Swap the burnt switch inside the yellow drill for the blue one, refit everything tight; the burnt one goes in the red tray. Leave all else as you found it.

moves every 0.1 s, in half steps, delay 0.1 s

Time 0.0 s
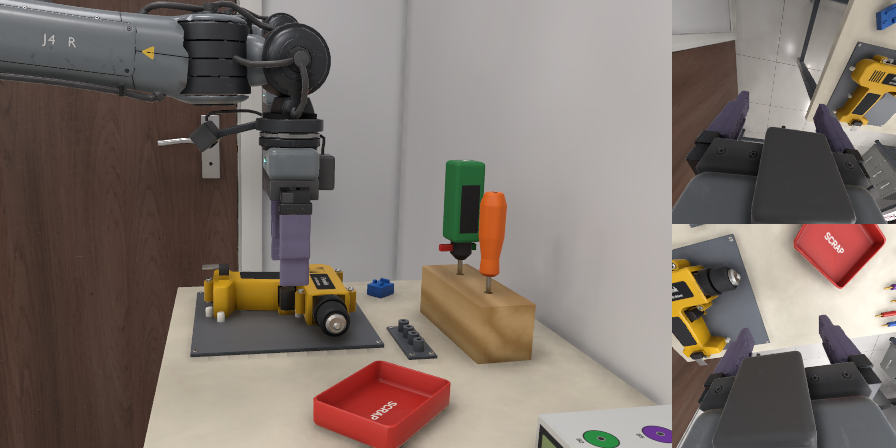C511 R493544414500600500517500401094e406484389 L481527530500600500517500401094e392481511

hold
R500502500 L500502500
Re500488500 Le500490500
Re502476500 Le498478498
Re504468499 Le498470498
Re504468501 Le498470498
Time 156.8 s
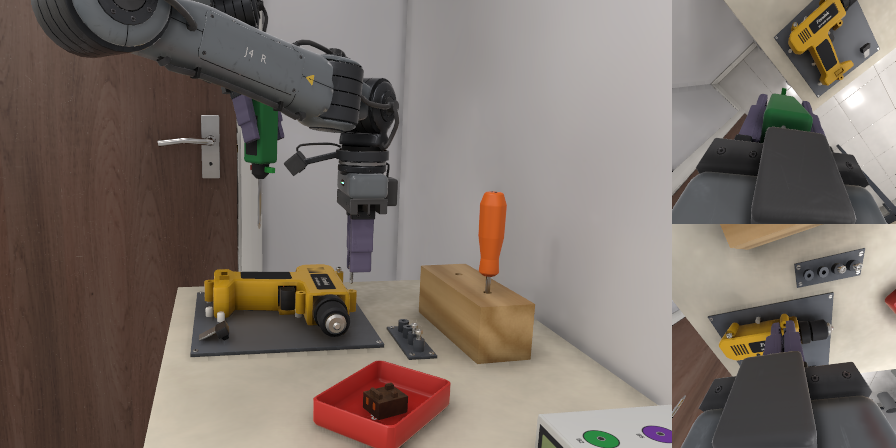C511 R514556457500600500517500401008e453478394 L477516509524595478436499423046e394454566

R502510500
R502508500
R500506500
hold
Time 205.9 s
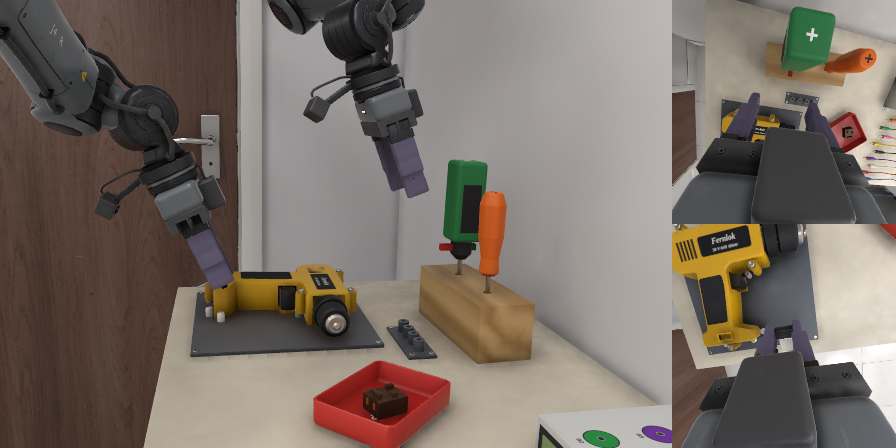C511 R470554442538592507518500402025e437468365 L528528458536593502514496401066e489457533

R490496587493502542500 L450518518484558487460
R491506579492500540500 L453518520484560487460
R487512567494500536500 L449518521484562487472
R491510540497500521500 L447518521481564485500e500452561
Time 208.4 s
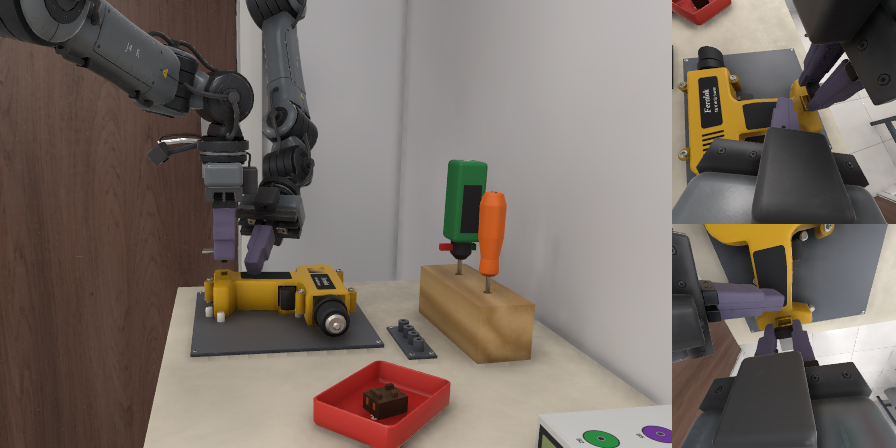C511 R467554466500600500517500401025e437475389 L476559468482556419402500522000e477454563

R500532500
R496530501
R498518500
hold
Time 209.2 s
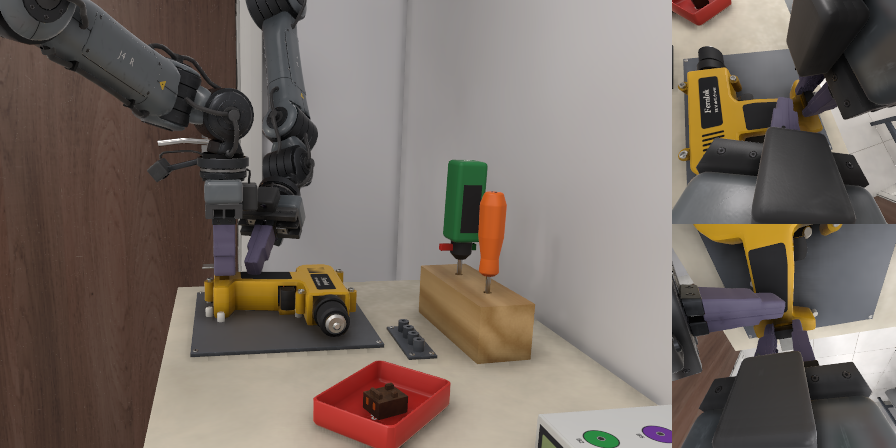C511 R467559466500600500517500401025e433475392 L476559467482556419402500522000e477454563

R500526498
hold
hold
R500512498
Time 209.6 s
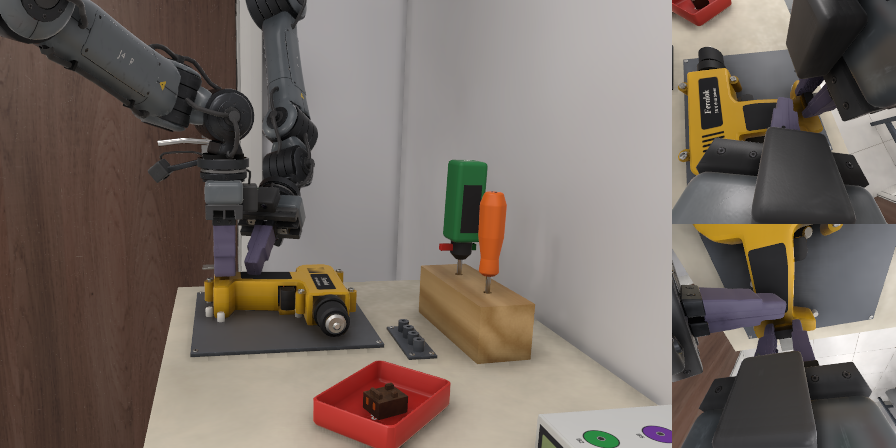C511 R467560466500600500517500401025e432474393 L476559467482556419402500522000e476454563

R500500498
R500498498
hold
hold
R500498500500500500519
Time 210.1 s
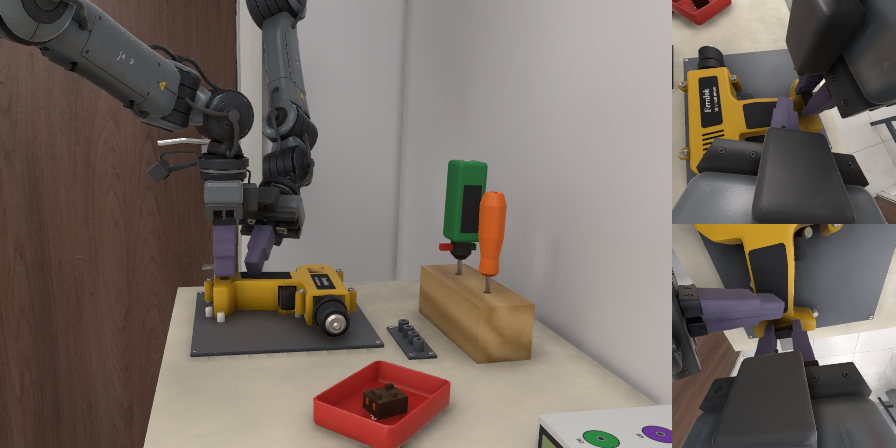C511 R467560466500600500517500401025e433475392 L476559468482556419402500522000e477454564

hold
hold
hold
hold
hold
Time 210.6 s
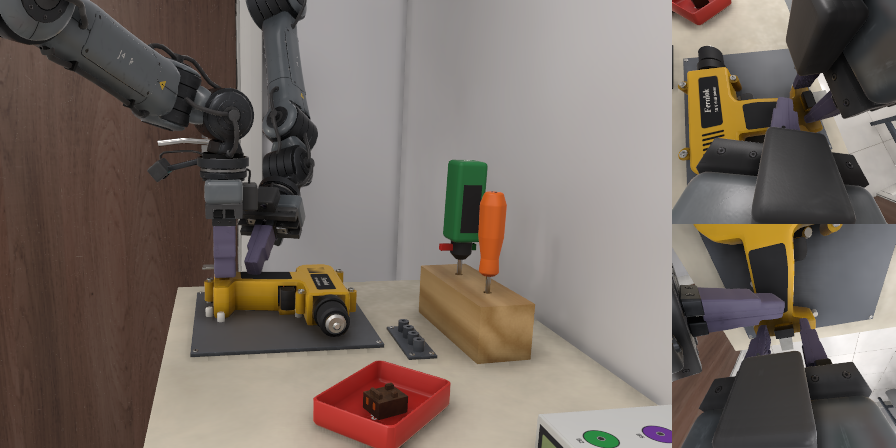C511 R467559466500600500517500401044e433475392 L476559468482556419402500522000e477454564

R500486500 L499498506
R500462498 L502478514
R502448488 L506456521
R505446469 L506448534
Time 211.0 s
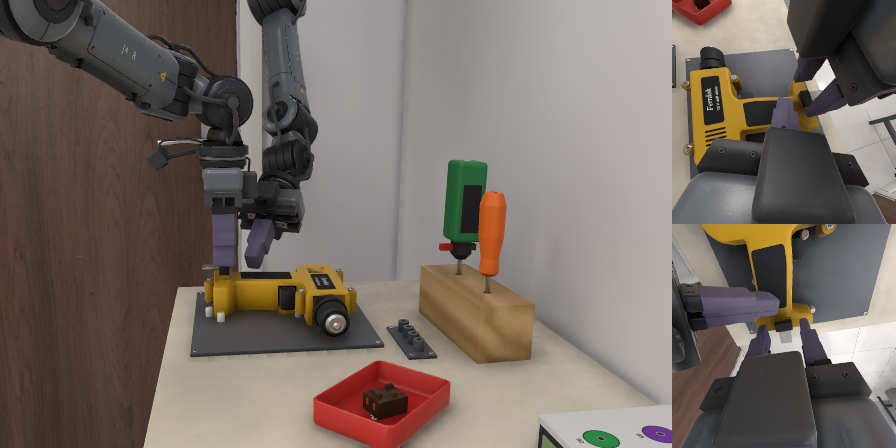C511 R467554465500600500517500401044e435475390 L476555469482557420402500522000e477452566

R508450452 L499448545500500500540e500454551
R508454442 L495448556500500500540
R510456438 L498446561500500500540
R511458435 L496442561498500500540e466452561
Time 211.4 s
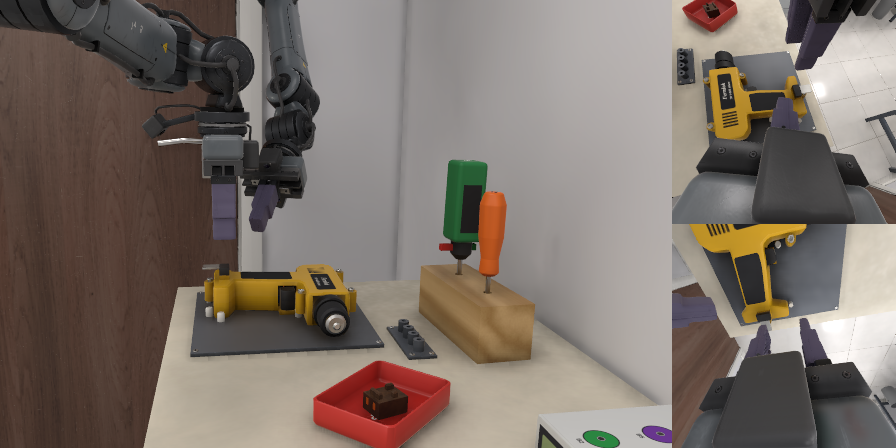C511 R469543454500600500517500401044e444474378 L477544480483558420402500521005e476442577

R509468448 L497454545498502500532e467464546
R502486475 L497480521
L500496502
hold
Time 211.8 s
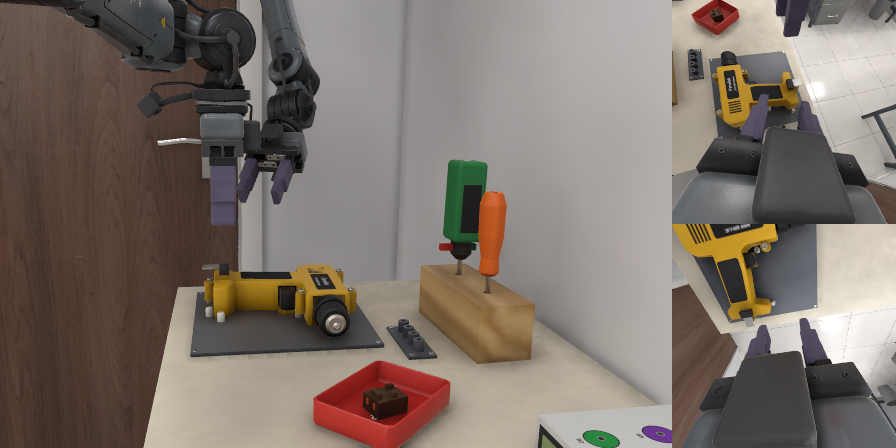C511 R470537446500600500517500401044e449471367 L476536488482557420402501522044e471434587

hold
hold
hold
hold
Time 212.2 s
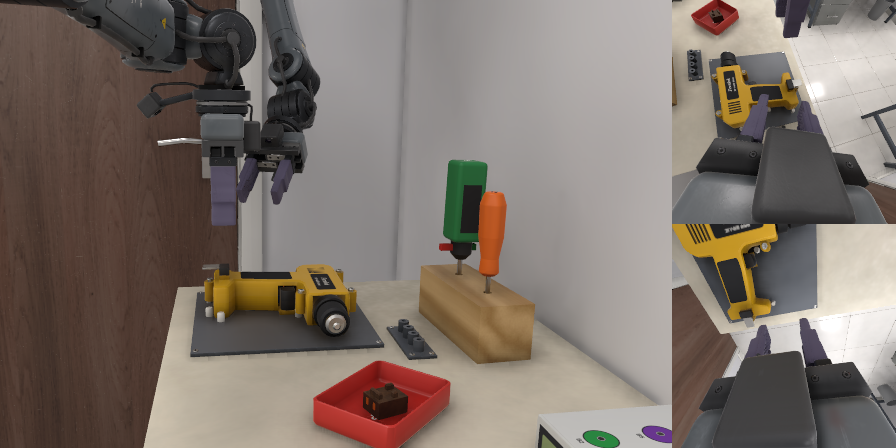C511 R470537446500600500517500401044e449471367 L476536488482557420402500522044e471434586

hold
hold
hold
hold
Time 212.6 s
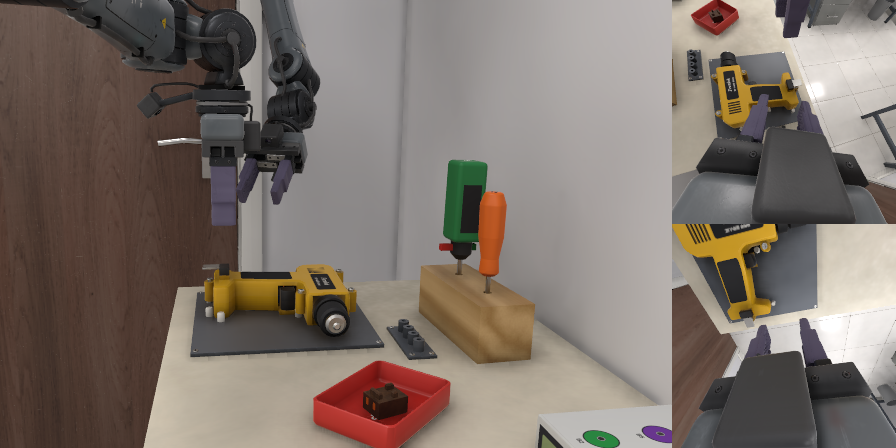C511 R470537446500600500517500401044e449471367 L476536488482557420402500522044e471434586

done
